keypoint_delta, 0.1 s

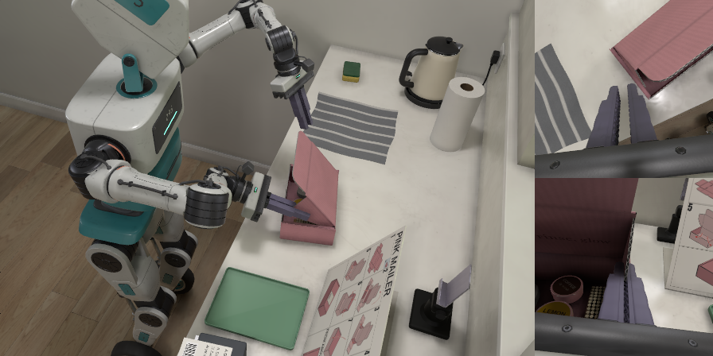R 147 1076 903, 94 29 -17, -19 5 -98, 2. L 151 955 1146, 34 92 -18, -61 7 -79, 12. Base. Camera 1179, 3 72 69, 100 -4 0

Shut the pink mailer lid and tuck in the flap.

R501501500498502494499501503 L510479499485504501492503495
